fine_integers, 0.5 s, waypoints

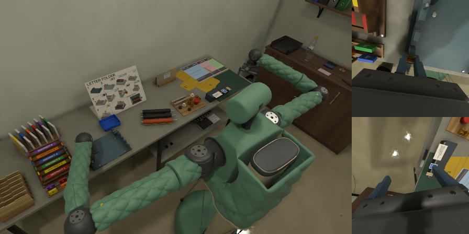R 489 -549 1110, 0 0 -100, 83 56 0, 110. L 551 650 857, 0 0 -100, 11 -99 0, 18. Base. Camera -277 705 2052, 53 -44 -72, -55 -83 9
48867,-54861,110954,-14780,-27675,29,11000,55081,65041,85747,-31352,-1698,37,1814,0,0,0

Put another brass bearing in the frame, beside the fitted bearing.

48898,-54856,110930,-14782,-27675,30,11000,55077,64998,86330,-31352,-1755,60,2914,-5,-4,-1
